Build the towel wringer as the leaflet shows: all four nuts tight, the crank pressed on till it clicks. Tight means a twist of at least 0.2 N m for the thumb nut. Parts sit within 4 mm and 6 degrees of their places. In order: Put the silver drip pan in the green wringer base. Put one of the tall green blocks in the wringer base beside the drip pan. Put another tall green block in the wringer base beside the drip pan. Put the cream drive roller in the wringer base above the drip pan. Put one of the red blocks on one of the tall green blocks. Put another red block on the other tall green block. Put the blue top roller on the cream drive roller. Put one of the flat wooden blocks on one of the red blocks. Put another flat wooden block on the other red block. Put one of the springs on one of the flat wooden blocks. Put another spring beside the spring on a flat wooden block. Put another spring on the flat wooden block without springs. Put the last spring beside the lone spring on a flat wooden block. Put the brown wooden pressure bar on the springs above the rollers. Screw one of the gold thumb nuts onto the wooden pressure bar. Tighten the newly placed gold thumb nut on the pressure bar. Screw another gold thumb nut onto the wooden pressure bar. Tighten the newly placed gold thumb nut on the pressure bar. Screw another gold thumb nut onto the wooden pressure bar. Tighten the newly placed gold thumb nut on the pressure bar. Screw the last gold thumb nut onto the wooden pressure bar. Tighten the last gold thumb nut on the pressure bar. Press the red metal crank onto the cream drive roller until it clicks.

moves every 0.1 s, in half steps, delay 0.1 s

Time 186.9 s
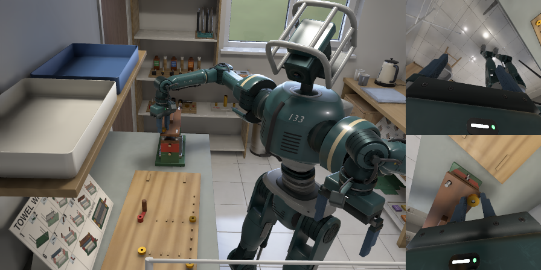C527 R465673590500600500443500418032e530615627 L584628390500600499447500585110e657593394

R500500500
R500498500500530500500
R500498500500580500500
R500498500500602500500e502502501
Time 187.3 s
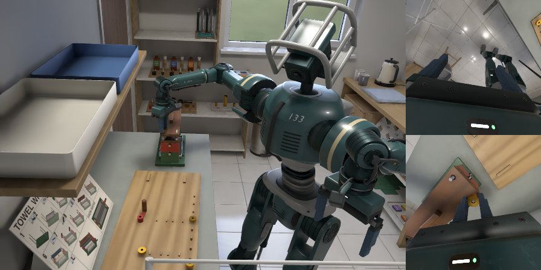C527 R465673590500600500448501415024e530615627 L584629390500600499447500585110e657594394

R500498500500608500500
R500498500500608500500
R500498500500608500500e501506498
R500498500500608500500
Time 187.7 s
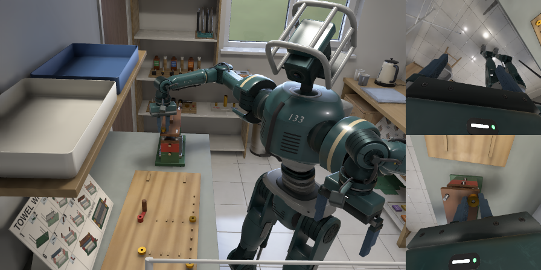C527 R465673590501600501403501476024e530615627 L584628390500600499447500585110e657593394

R500498500500608500500
R500498500500606500500
R500498500500606500500e500502500
R500498500500608500500
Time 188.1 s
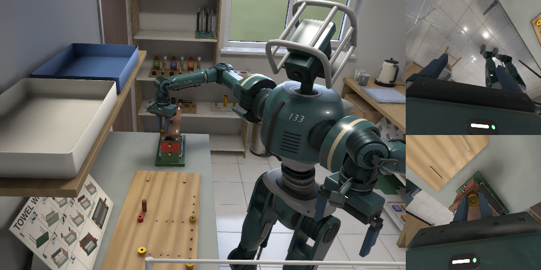C527 R465673590501600501414500552024e530615627 L584629390500600499447500585110e657593394

R500498500500608500500
R500498500500608500500e502500501
R500498500500608500500
R500496500500608500500e501508498
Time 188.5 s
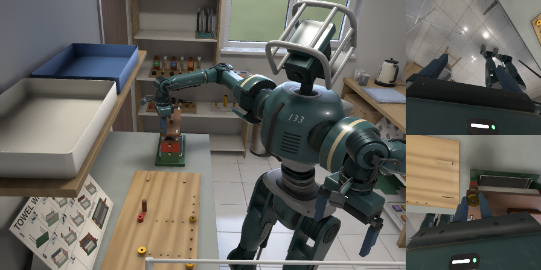C527 R465673590501600500477500597024e530615627 L584629390500600499447500585110e657593394

R500496500500608500500
R500496500500608500500
R500496500500608500500
R500496500500606500500e500502500
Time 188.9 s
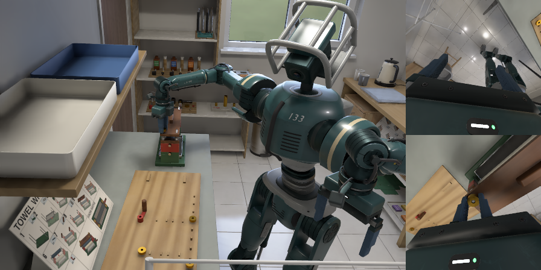C527 R465673590501600500552499585024e530616627 L584629390500600499447500585110e657593394

R500496500500606500500
R500496500500608500500
R500496500500608500500e502500501
R500496500500608500500
